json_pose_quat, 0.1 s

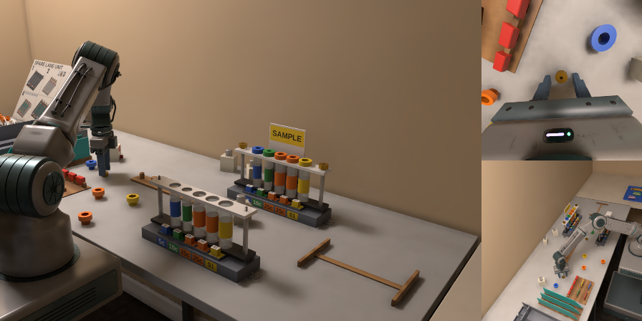R 541 410 26, -1 0 -100, 81 58 -1, 43. Base. Camera -361 -819 582, 76 56 -33, 60 -80 2
{"arm": {"position": [0.541, 0.410, 0.026], "rotation": [0.004, -0.457, -0.890, 0.001], "gripper": 0.043}, "base": [0.000, 0.000, 0.000]}

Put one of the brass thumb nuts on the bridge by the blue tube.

{"arm": {"position": [0.540, 0.410, 0.018]}}
